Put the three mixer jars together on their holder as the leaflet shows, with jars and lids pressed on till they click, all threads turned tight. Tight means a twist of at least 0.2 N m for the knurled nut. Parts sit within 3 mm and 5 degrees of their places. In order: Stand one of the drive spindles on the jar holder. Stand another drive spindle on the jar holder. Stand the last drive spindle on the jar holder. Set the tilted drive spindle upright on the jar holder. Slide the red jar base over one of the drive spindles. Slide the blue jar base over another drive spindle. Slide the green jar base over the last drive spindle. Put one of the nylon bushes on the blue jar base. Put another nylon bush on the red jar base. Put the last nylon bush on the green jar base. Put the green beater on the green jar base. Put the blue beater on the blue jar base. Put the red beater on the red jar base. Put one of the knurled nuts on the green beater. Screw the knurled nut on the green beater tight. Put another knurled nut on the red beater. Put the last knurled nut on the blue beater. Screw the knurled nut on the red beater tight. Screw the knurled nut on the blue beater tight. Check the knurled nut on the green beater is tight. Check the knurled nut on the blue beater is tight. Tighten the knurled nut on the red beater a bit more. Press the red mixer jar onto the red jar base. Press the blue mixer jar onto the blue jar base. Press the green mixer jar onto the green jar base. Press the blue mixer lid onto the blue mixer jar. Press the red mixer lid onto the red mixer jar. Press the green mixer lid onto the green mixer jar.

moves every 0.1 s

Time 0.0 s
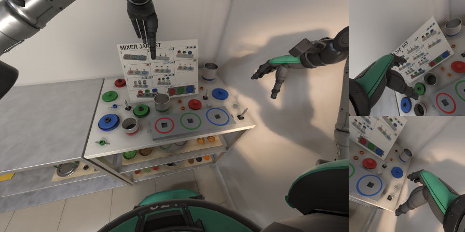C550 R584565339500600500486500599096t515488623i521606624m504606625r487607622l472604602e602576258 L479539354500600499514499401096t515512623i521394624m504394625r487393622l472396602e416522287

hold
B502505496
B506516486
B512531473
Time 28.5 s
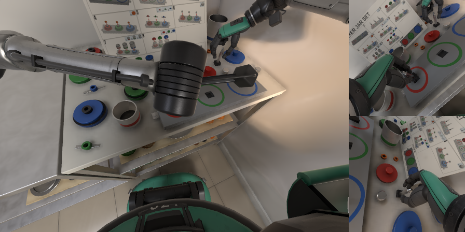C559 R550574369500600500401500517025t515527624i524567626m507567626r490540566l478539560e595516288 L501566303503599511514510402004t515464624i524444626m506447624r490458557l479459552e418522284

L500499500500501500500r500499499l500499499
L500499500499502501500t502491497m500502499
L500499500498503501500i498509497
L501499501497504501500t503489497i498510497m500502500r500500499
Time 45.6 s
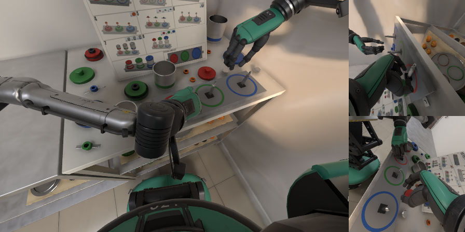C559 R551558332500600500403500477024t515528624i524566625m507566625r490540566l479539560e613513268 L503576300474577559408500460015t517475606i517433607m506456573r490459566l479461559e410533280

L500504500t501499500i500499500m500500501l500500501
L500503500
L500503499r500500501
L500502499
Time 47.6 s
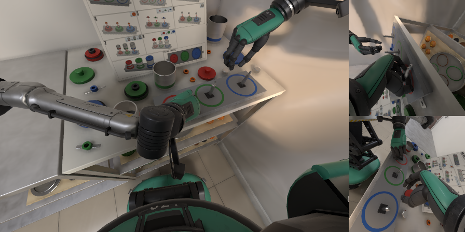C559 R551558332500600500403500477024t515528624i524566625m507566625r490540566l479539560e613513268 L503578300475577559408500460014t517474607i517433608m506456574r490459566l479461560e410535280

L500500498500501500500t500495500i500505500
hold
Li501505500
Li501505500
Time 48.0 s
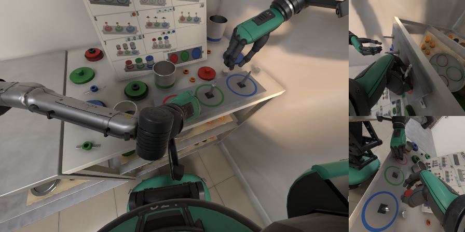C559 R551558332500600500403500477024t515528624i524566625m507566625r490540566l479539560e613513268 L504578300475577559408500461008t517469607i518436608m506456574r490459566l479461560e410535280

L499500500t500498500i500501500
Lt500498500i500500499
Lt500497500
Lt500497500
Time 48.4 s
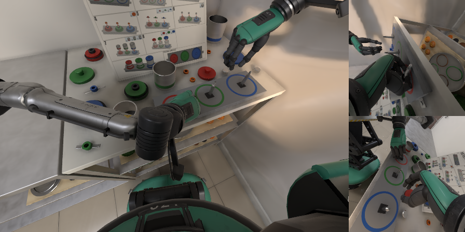C559 R551558332500600500403500477024t515528624i524566625m507566625r490540566l479539560e613513268 L503578300475577559408500461005t517466607i518437608m506456574r490459566l479461560e410535280

hold
Lt501498500
hold
hold
L500498500t501498500
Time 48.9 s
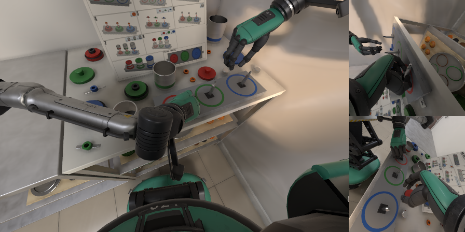C559 R551558332500600500403500477024t515528624i524566625m507566625r490540566l479539560e613513268 L503578300475577559408500461003t517464607i518437608m506456574r490459566l479461560e410535280

L500490500499500499500t500503500
L499483501496499497500t500499498i500504499m500500499r500500499l500500499
L498482501493499495500t500495496i501507497m500500497r500500497l500500497
L496486500490498494500t501492495i502509496m500500497l501500497
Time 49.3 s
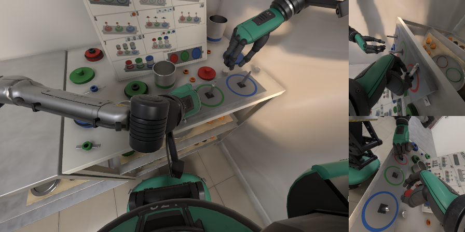C559 R551558332500600500403500477024t515528624i524566625m507566625r490540566l479539560e613513268 L503573300478581555408501460000t518463605i518440606m506457573r490459565l479461559e407533279

L495489501486498492500t500502501i500500501m500500502r500500501l500500501
L494491502483497490500t500502503i500501503m500500503
L493492502481497488500i499502503
L492493501479497487500t500498502i500504501
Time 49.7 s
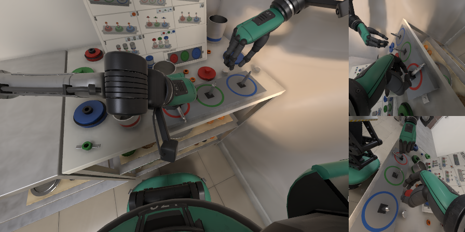C559 R551558332500600500403500477024t515528624i524566625m507566625r490540566l479539560e613513268 L501570300488594533410504456000t518462606i519444608m506457574r491460566l479461560e400534274

L491494502477497487500t500496501i501505500e480504484
L491495503476496486500t500496500e482504484
L491496503476496485500t500499499i500502499
L490497502475496485500t501495496i501506496m500500498r500500498l500500498
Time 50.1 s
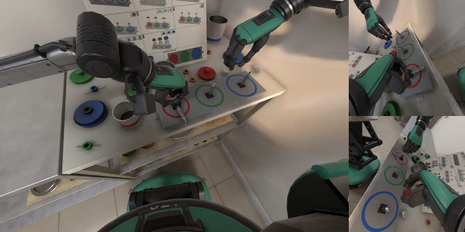C559 R551558332500600500403500477024t515528624i524566625m507566625r490540566l479539560e613513268 L498568300507600499413506450000t518459607i519447608m506457574r490459566l478461560e393536268

L490498502475496485500t500498498i500503498m500500497r500500497l501500497
L491499503476496485500t500498499m500500497
L491501502477496486500m500500497r499500497l501500497
L491502501478497487500m500500497l500499498
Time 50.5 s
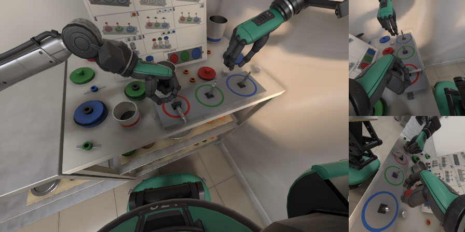C559 R551558332500600500403500477024t515528624i524566625m507566625r490540566l479539560e613513268 L495568299528590466418504443000t518459606i519448608m506457571r490460563l479461557e389542262

L493502501480497488500r500499498
L493503501482497489500t500498499r500499499
L494503501485498491500i500501499
L495504500487499493500
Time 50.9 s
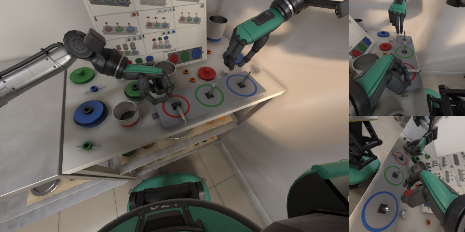C559 R551558332500600500403500477024t515528624i524566625m507566625r490540566l479539560e613513268 L492568299543572446420502440000t518459606i519448608m506457569r490459561l479460555e388548258

L497504500491499495500
L499505500495499497500
Lt500499499
L500501500499500499500
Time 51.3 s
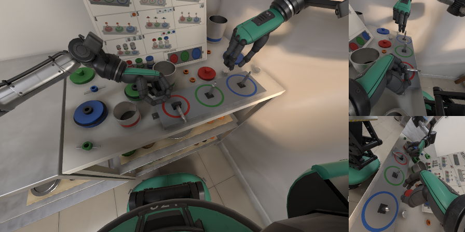C559 R551558332500600500403500477024t515528624i524566625m507566625r490540566l479539560e613513268 L492570299547565440421500439000t518459606i519448607m506457569r490459561l479460555e388551257

hold
hold
hold
Lt500502504i499496506
Lt500517515i496479517m500500501
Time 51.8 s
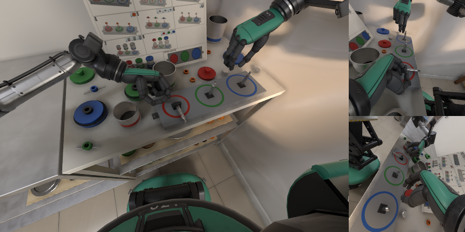C559 R551558332500600500403500477024t515528624i524566625m507566625r490540566l479539560e613513268 L491570299547564439421500439000t517460607i519447609m506457569r490459561l479460555e388551257

Lt497535518i495459517m500500502r500500502l500500501
Lt497545512i496457508m500501504l500501502
Lt500532504i500473500m500500505r500499503l501502503
Lt501516499i502488498r500500502l501501503
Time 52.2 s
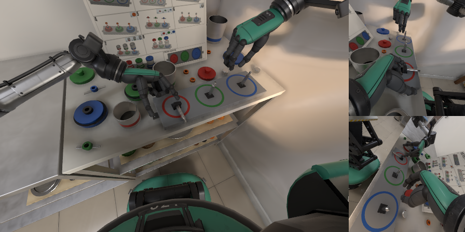C559 R551558332500600500403500477024t515528624i524566625m507566625r490540566l479539560e613513268 L491570299547564440421500439062t515505625i514400625m506457573r490459563l479461557e388551257

Lt500507498i502495498r500500502
hold
Li500498499r500501501
L500499499t499494501i499502500r500501501
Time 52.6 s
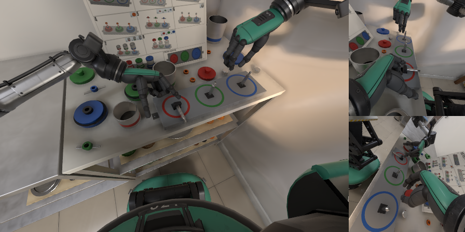C559 R551558332500600500403500477024t515528624i524566625m507566625r490540566l479539560e613513268 L491570299547564440421500439069t515512623i516399625m506457575r490459565l479461559e388551257

L501495499501500501500t500488501i500507500e498493502
L501491499503500502500t500485501i500510500
L502491499507501504500t500488500
L504494499510501506500t500488500i500509499
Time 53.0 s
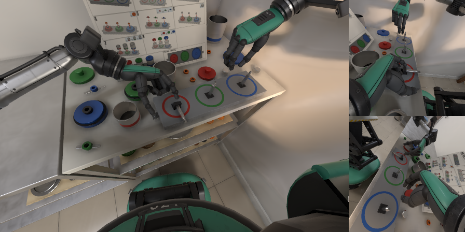C559 R551558332500600500403500477024t515528624i524566625m507566625r490540566l479539560e613513268 L492567299545568443421501439048t515496624i515409626m506457575r490460566l479461559e387548258

L505496498513502508500t500487500i500511500
L506496497515502510500t500488500i500512500
L507497496518502511500t500490500i500512500
L508498496520503512500t500491500i500512500
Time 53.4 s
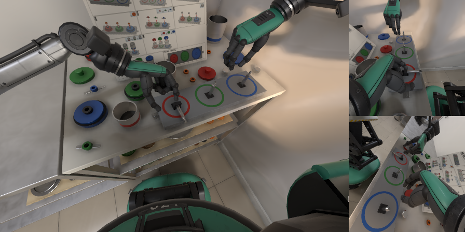C559 R551558332500600500403500477024t515528624i524566625m507566625r490540566l479539560e613513268 L494566298533585459419503442027t515482624i515423625m506457575r490460566l479461559e388543261

L509499496522503513500t500492500i500510500
L509500496523503514500t500498500i500505500
L510501495524503515500t500497500i500503500
L510502494525503515500i500503499
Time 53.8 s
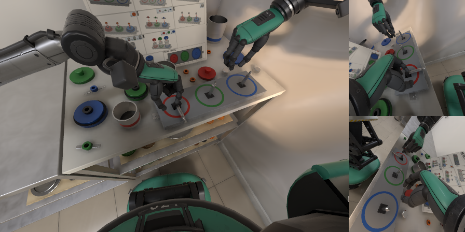C559 R551558332500600500403500477024t515528624i524566625m507566625r490540566l479539560e613513268 L497567298513598489415505447017t515476625i515432626m506457575r490460566l479461559e391538266

L510503494526503515500t501493498i501508498m500500498r500500499l500499499e514485516
L510503495525503516500t500499500i500501500m500500499r500500501l500500501
L509504496525504516500t500494499i500505499m500500499r500500499l500500499
L509505496524504515500t499502501i499496501m500500501r500500501l500500501
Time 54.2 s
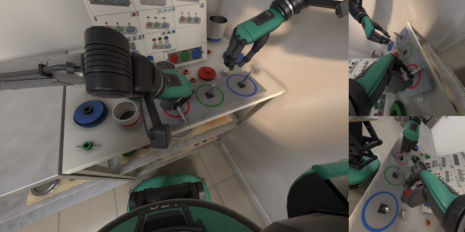C559 R551558332500600500403500477024t515528624i524566625m507566625r490540566l479539560e613513268 L500568297492596525412505453010t515472624i516437625m506457573r490460566l479461559e398532273

L509505496523503513500t499501501
L508505496522502513500
L507505497520502512500t500501500
L506505497518503511500e526491514
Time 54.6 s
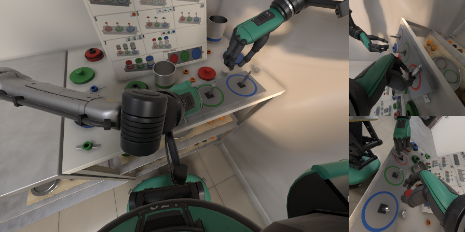C559 R551558332500600500403500477024t515528624i524566625m507566625r490540566l479539560e613513268 L503570297477580555410503457013t515473625i515434625m506457574r490460566l479461560e409530280

L505505498515502509500
L504505498512502507500
L503504499508501505500
L502503499505501504500
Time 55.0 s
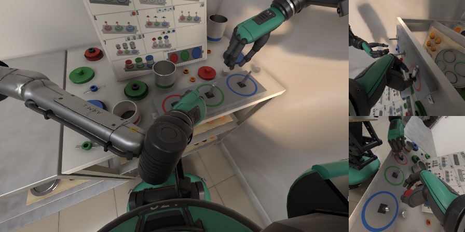C559 R551557332500600500403500477024t515528624i524566625m507566625r490540566l479539560e613513268 L505571297470566569408500460013t515473624i515434625m506457574r490460566l479461560e417527284

L501502499503500502500
hold
L500500500500500500500
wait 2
L500501500
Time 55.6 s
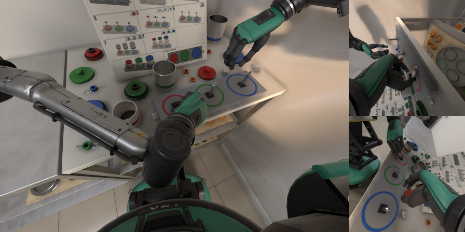C559 R551557332500600500403500477024t515528624i524566625m507566625r490540566l479539560e613513268 L505571297469564570408500460013t515473624i515434625m506457574r490460566l479461560e419527284

L500503500500501500500
L500505500
L499506500500501499500
L499506500
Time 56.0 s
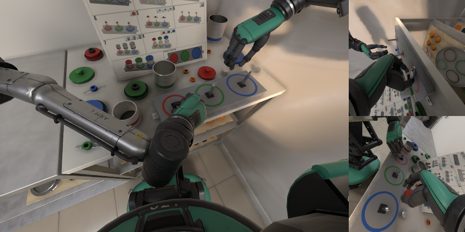C559 R551557332500600500403500477024t515528624i524566625m507566625r490540566l479539560e613513268 L505573297470564571408500461013t515473624i515434625m506457574r490460566l479461560e418528284

L500505500
L500504499
L500504499
L500503500
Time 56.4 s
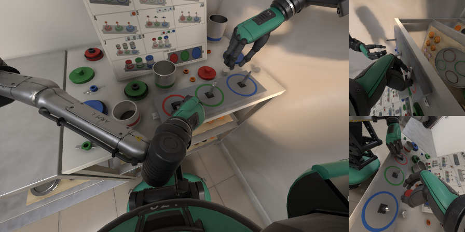C559 R551557332500600500403500477024t515528624i524566625m507566625r490540566l479539560e613513268 L505575297471564571408500462013t515473624i515434625m506457574r490460566l479461560e418529284

L500500500
hold
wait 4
Lt501498500i500501500
Lt500494500i500505500
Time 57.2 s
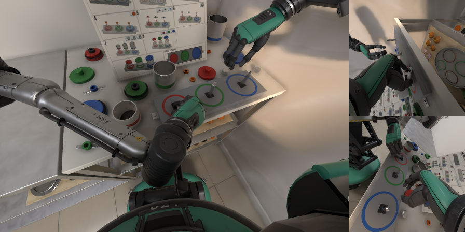C559 R551557332500600500403500477024t515528624i524566625m507566625r490540566l479539560e613513268 L505575297471564571408501462013t514473624i515434625m506457574r490460566l479461560e418530284

hold
Lt501495500i501505500
Lt501495500i501506500
Li501506500
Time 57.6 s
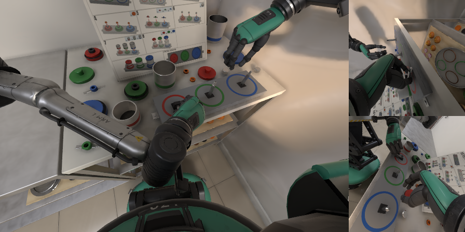C559 R551557332500600500403500477024t515528624i524566625m507566625r490540566l479539560e613513268 L505575297471564571408501462004t515466625i515438626m506457574r490460566l479461560e418530284

Lt500495500i501507500
Lt500500499i501508500
L500500500t500498499i501505499
Lt501492497i502509496m500500499r500500498l500500499
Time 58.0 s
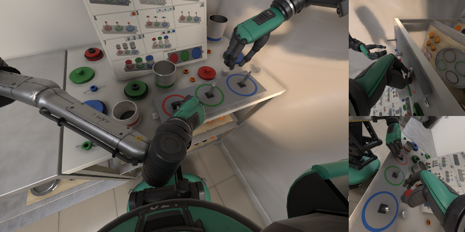C559 R551558332500600500403500477024t515528624i524566625m507566625r490540566l479539560e613513268 L505575297471564571408501462002t515466624i516443627m506457574r490460566l479461560e418529284

Lt501485496i502513495m500500497r500500497l501500497
Lt502483495i503515494r500500497
Lt501486496i502513495m500500497r500500497l501500497
Lt502486495i503515494m500500497r500500497
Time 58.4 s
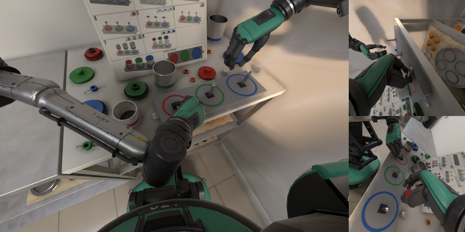C559 R551557332500600500403500477024t515528624i524566625m507566625r490540566l479539560e613513268 L505575297471564571408501462000t515464624i516443626m506456571r490460563l479461556e418529284

Lt501487496i502514495m500500497r500500497l500500498
Lt502489497i502512496m500500497r500500497l500500498
Lt502488496i502513495m500500497r500500497l500499498
Lt502489496i502512496m500500497l500499498
Lt501487496i502513495m500500497r500499498l500499498
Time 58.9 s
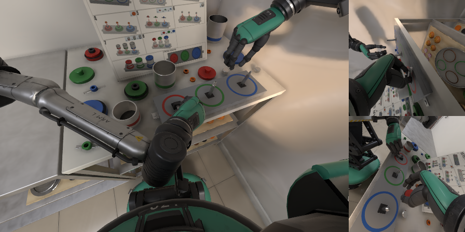C559 R551557332500600500403500477024t515528624i524566625m507566625r490540566l479539560e613513268 L505575297471564571408501462000t515464624i516443626m507456566r490460559l479460553e418529284

Lt501486495i502514494m500500497l500499498
Li502513495m500499498r499499498
Lt501491497i501509497m500499498l500499499
Lt501493498i501508498m500499500r499498499
Li501507498
L500499500i501508497m500500501r500499501l500500501
L500497500
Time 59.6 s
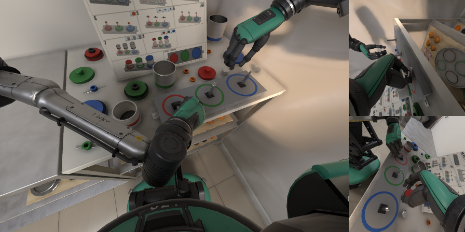C559 R551557332500600500403500477024t515528624i524566625m507566625r490540566l479539560e613513268 L505575297471564571408500462001t515464624i516442626m507455564r490457557l478458551e418529284

L500495500i501508498
L500493500m500501501
L500491500498500500500
L500488500496500499500
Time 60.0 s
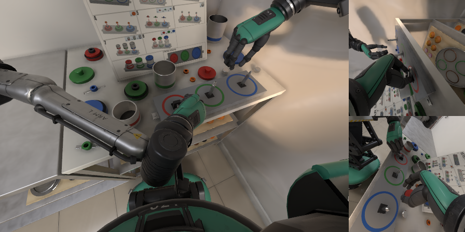C559 R551557332500600500403500477024t515528624i524566625m507566625r490540566l479539560e613513268 L505572297471565570408500462000t515464624i516442626m507456565r490457557l478458552e418528284

L499488502493500496500t501492498
L498490503490499494500t501491497i502510496
L498492504486498493500t501489497i502511496m500499499r500500499
L498493505483498492500t501487496i502512495l501500499
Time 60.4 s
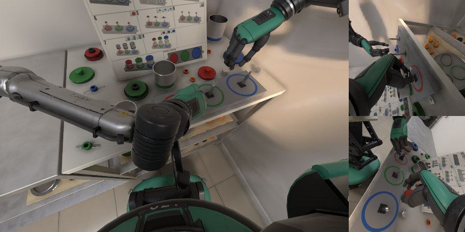C559 R551557332500600500403500477024t515528624i524566625m507566625r490540566l479539560e613513268 L505569297474574562408501461000t515464624i516443626m507456565r490457557l478458552e412528282

L497493507481499490500t501486495i502513495m500499498
L497493508479499489500t501485495i502515495e478503488
L496493509477498488500r500499499e480504488
L496494509476497487500e482507488
